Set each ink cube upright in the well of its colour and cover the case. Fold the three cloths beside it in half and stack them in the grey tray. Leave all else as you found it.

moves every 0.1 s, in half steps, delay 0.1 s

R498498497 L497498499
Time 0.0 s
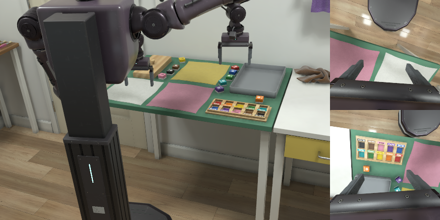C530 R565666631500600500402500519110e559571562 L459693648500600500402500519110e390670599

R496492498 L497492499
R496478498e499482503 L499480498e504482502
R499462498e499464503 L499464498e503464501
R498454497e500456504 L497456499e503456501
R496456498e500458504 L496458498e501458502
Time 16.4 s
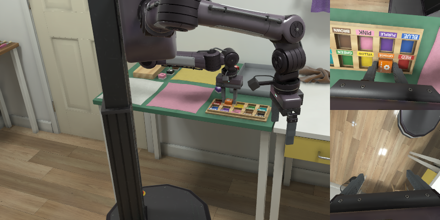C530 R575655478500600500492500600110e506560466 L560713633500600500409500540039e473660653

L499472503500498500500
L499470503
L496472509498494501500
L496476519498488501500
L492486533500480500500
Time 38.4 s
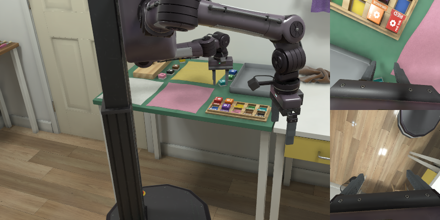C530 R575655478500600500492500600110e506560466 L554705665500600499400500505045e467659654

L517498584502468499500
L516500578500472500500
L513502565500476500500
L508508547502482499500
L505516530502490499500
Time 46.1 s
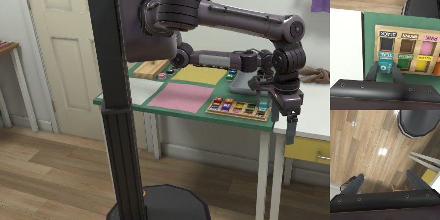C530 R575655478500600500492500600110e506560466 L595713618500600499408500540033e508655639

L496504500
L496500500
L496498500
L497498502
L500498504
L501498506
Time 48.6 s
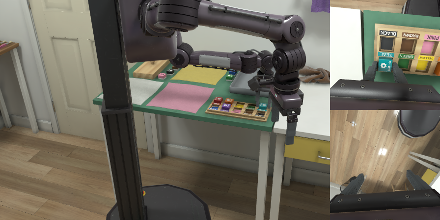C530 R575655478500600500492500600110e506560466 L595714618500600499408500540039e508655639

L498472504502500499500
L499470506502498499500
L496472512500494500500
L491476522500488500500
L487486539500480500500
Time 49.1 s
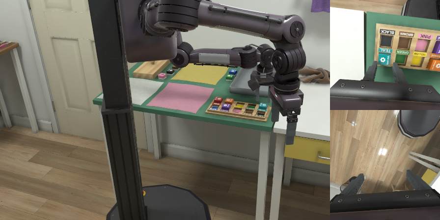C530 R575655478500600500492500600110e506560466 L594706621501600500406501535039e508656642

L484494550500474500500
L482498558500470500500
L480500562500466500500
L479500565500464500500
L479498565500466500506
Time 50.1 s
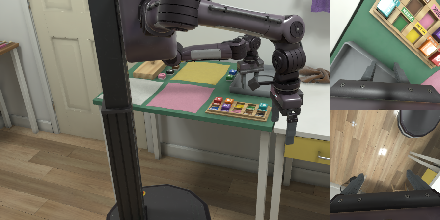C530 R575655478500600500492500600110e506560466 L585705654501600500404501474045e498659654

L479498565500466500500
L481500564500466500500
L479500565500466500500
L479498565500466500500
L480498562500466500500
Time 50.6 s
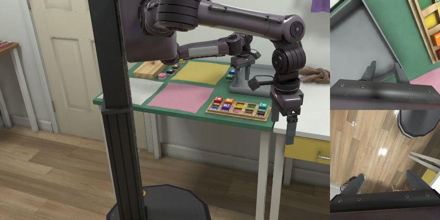C530 R575655478500600500492500600110e506560466 L580705669500600500416500446045e495659657

L481498564500466500500
L479500565500466500500
L481500564500466500500
L480500562500466500500
L480498562500468500500
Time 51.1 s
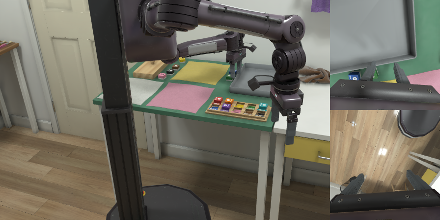C530 R575655478500600500492500600110e506560466 L574705688501600500440500420045e494658661

L481498559501468502500
L484500553501472502500
L485502545500476500500
L490510532500484500500
L494520520500490500500
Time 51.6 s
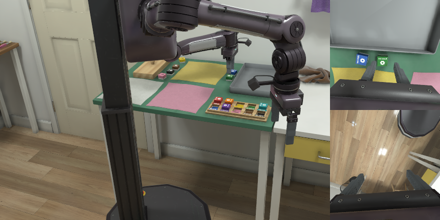C530 R575655478500600500492500600110e506560466 L571705701500600500461500408045e495657664

L496522509
L497518502
L498508501502500499500
L498502501
hold
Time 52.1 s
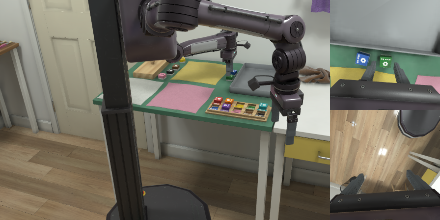C530 R575655478500600500492500600110e506560466 L570710702500600500463500407045e497658661

hold
L498508501
L497516499
L497522499
L498524501
L498520501498502501500
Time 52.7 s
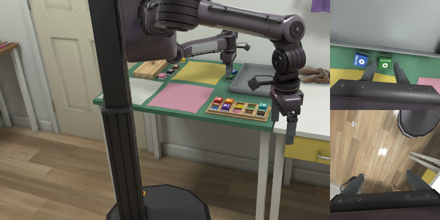C530 R575655478500600500492500600110e506560466 L570714702500600500463500407045e499658657

L498510501
L498504501500500500500
hold
hold
L498498501500500500495
hold
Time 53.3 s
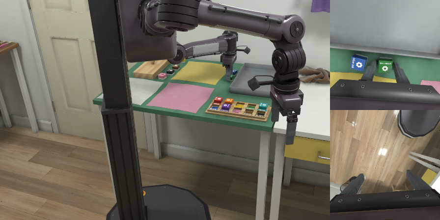C530 R575655478500600500492500600110e506560466 L570716702500600500463500407045e500658656

L497500502
L497500502500500500495
hold
L498500501500500500495
hold
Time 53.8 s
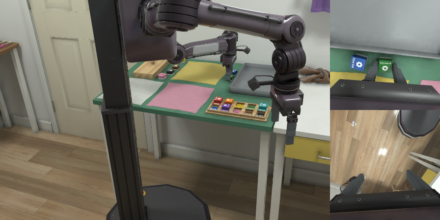C530 R575655478500600500492500600110e506560466 L570716702499600500463500407033e500658657

L498500501499500498495
hold
L498500501500500500500
hold
hold
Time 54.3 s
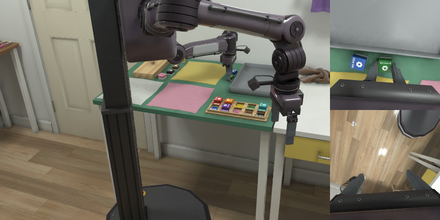C530 R575655478500600500492500600110e506560466 L570716702500600500463500407032e500658656

L498490501
L498480501
L499472503
L498468501
L501462497500502500500
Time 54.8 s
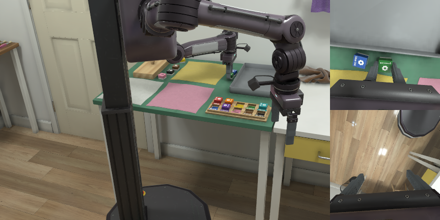C530 R575655478500600500492500600110e506560466 L570711702500600500463500407032e498658661

L502462492500506500500
L504474476500514500500
L505488459500522500500
L506496449500530500500
L507498444499534498500
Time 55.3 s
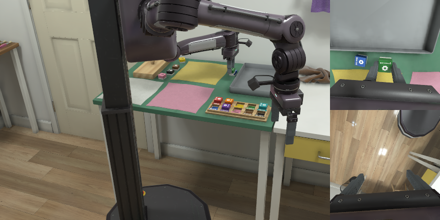C530 R575655478500600500492500600110e506560466 L571705697500600501454500411032e494658664

L508500441499534498500
L508500441498534501500
L507500444498534501500
L507500444499534498500
L508500441499534498500
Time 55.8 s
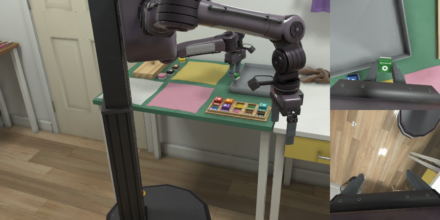C530 R575655478500600500492500600110e506560466 L574705681500600500427500431032e492659661

L508498441500534500500
L506500442500534500500
L506500442500534500500
L508498441499534498500
L509498443499534498500
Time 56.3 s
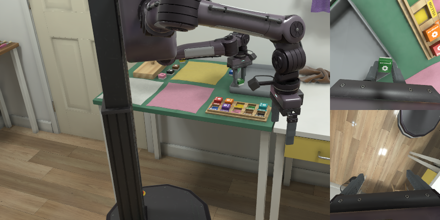C530 R575655478500600500492500600110e506560466 L577705662500600501408500461032e491659657

L507500444498534501500
L507500444498534501500
L506498442500534500500
L508498441500534500500
L509498443499534498500
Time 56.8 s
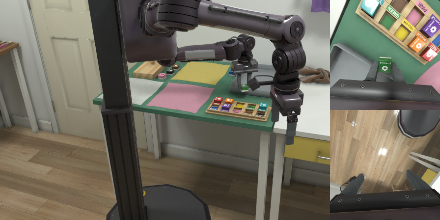C530 R575655478500600500492500600110e506560466 L579705647500600500400500490032e493659655

L506498442499534498500
L506500442500534500500
L507500444500534500500
L508498448497532499500
L505500455497526499500
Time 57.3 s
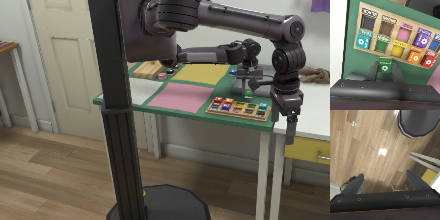C530 R575655478500600500492500600110e506560466 L582705631500600501403500523032e496659651

L503508467500520500500
L502516480500514500500
L499522491
L499522498499502498500
L498514501
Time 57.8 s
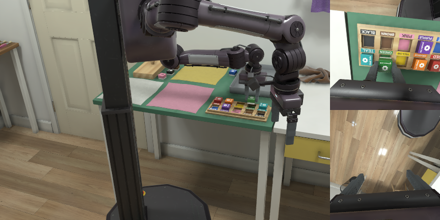C530 R575655478500600500492500600110e506560466 L583708623500600500408500539032e498659646

hold
hold
hold
L497502502501500502500
L498506504
L499506503
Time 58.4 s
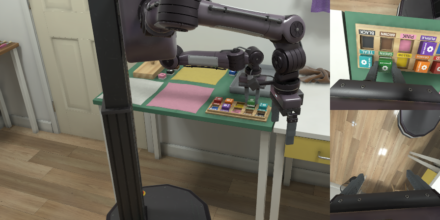C530 R575655478500600500492500600110e506560466 L583711623500600500408500540032e498659645

L498506501
L498508501
L497508502
L497506502
L498506501
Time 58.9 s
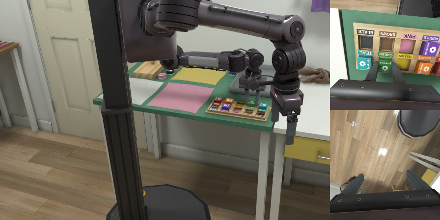C530 R575655478500600500492500600110e506560466 L583713623500600500408500540032e497659645

L498504501
hold
hold
L498500501500500500510
L498500501500500500507
hold
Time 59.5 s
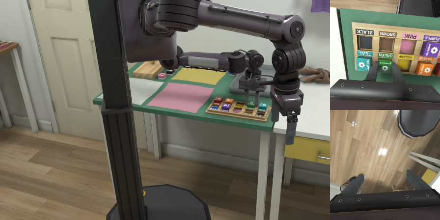C530 R575655478500600500492500600110e506560466 L583714623499600500408499540032e497659644

hold
hold
hold
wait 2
L498490501
L498480501
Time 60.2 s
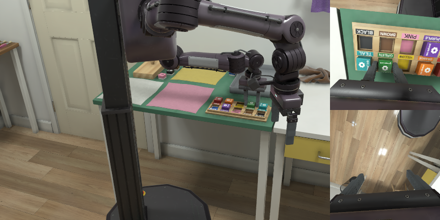C530 R575655478500600500492500600110e506560466 L583714623499600500408499540039e497659644

L498472504
L497468507499498498500
L498470515499494498500
L496476528500488500500
L495486548500480500500
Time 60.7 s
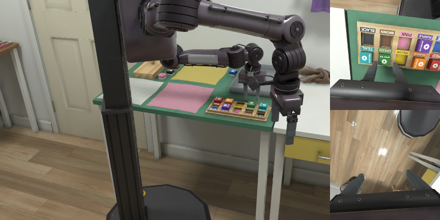C530 R575655478500600500492500600110e506560466 L583706625500600500407500537039e497659647

L495494564500474500500
L493498575498468501500
L492500581500466500500
L493500582500466500500
L493498582500466500507
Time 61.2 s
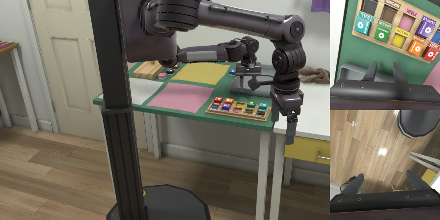C530 R575655478500600500492500600110e506560466 L582705644500600500400500510039e495659652

L493498582500466500500
L493498582500466500500
L493500582500466500500
L494500581503466501500
L494498581503464501500
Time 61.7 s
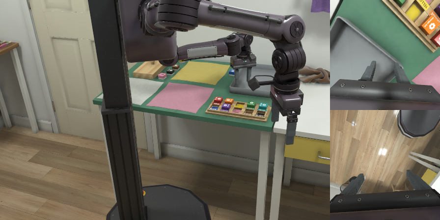C530 R575655478500600500492500600110e506560466 L580705666500600499403500477046e494659655

L493498582500466500500
L493498582500466500500
L493498582500466500500
L493498582500466500500
L493498582502466499500
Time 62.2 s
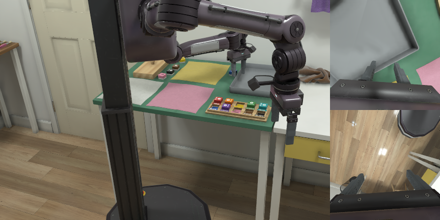C530 R575655478500600500492500600110e506560466 L578705691500600499418499443046e498658660

L493498582502466499500
L493500580500466500500
L493500575500468500500
L494500570500472500500
L496506554500478500500
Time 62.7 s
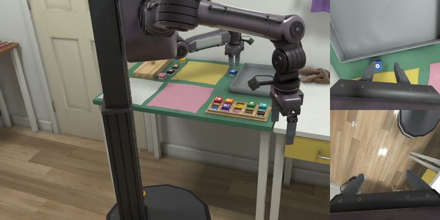C530 R575655478500600500492500600110e506560466 L577705710500600499437500422046e504655664

L496512538502484499500
L497520521502490499500
L498522508
L498514501
L498506501
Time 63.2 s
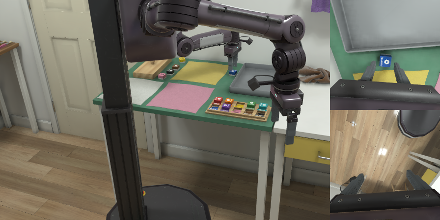C530 R575655478500600500492500600110e506560466 L576709717500600500446500416046e509653665

hold
hold
L497508499
L497518499
L497526499
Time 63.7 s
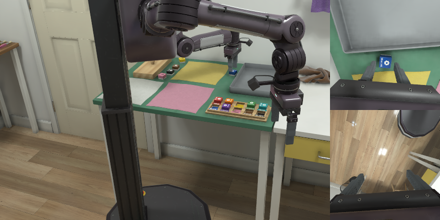C530 R575655478500600500492500600110e506560466 L576711717500600500446500416046e509653664

L498528501
L498518501
hold
hold
L497498499501500502495
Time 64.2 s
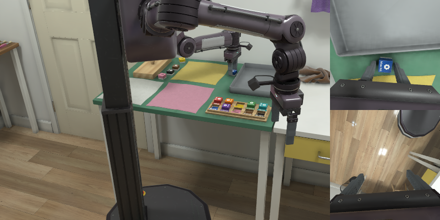C530 R575655478500600500492500600110e506560466 L576716717500600500446500416046e511653662

hold
L498500501500500500500
hold
hold
L498498501500500500495
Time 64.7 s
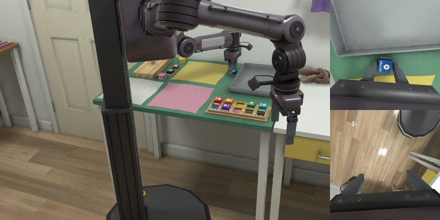C530 R575655478500600500492500600110e506560466 L576716717500600500446500416041e511653662

hold
L497500502500500500495
hold
L498500501500500500495
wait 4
L498490501
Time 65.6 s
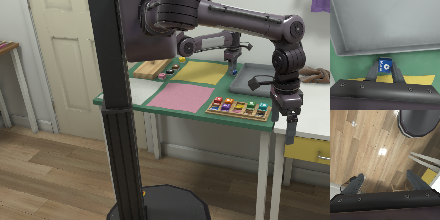C530 R575655478500600500492500600110e506560466 L576716717499600500446500416032e511653662

L498480501499500498500
L498472501
L498468501
L498462497500502500500
L494462487500506500500
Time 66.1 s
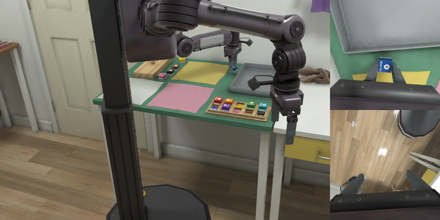C530 R575655478500600500492500600110e506560466 L576709717500600500445500416032e509653664

L486476466497516499500
L479488447497524499500
L472496433500530500500
L469498425500534500500
L468500423498534501500e444516471
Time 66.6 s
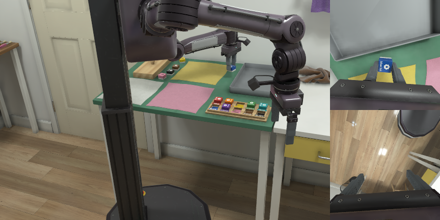C530 R575655478500600500492500600110e506560466 L571705702500600500427500432032e495658663

L469500425500534500500e446512475
L469500425500534500500
L469500425498534501500
L469500425497534499500
L469500425499534498500
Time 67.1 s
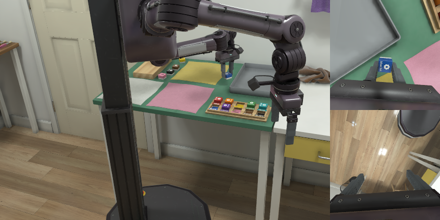C530 R575655478500600500492500600110e506560466 L564705682500600500410500456032e483660658

L469500425500534500500
L469500425500534500500
L469500425498534501500
L469500425498534501500
L469500425500534500500
